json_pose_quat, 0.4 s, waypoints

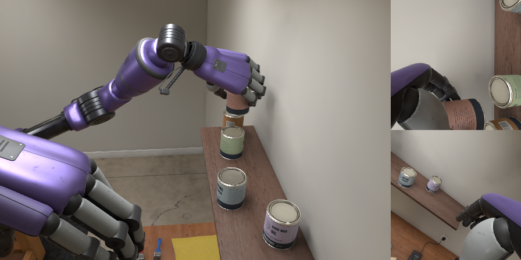R 640 -290 282, 0 0 -100, 100 0 0, 168, tips 26 -19 216, 37 182 218, 7 183 219, -22 184 213, -49 181 180. L 1044 360 210, 37 61 -70, -86 51 -1, 77, tips 27 -30 218, 37 -134 220, 7 -133 220, -22 -127 213, -48 -131 191. Camera 824 -609 684, 6 85 -53, 100 -7 0
{"right": {"position": [0.640, -0.290, 0.282], "rotation": [0.000, 0.708, 0.707, -0.001], "gripper": 0.168, "thumb": [0.026, -0.019, 0.216], "index": [0.037, 0.182, 0.218], "middle": [0.007, 0.183, 0.219], "ring": [-0.022, 0.184, 0.213], "little": [-0.049, 0.181, 0.180]}, "left": {"position": [1.044, 0.360, 0.210], "rotation": [0.338, -0.459, 0.800, 0.189], "gripper": 0.077, "thumb": [0.027, -0.030, 0.218], "index": [0.037, -0.134, 0.220], "middle": [0.007, -0.133, 0.220], "ring": [-0.022, -0.127, 0.213], "little": [-0.048, -0.131, 0.191]}}

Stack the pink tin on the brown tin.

{"right": {"position": [0.640, -0.289, 0.282], "rotation": [0.001, 0.708, 0.707, -0.001]}, "left": {"position": [1.046, 0.438, 0.182], "rotation": [0.333, -0.462, 0.800, 0.190], "gripper": 0.062, "thumb": [0.028, -0.061, 0.213], "index": [0.036, -0.116, 0.217], "middle": [0.007, -0.123, 0.217], "ring": [-0.022, -0.125, 0.212]}}
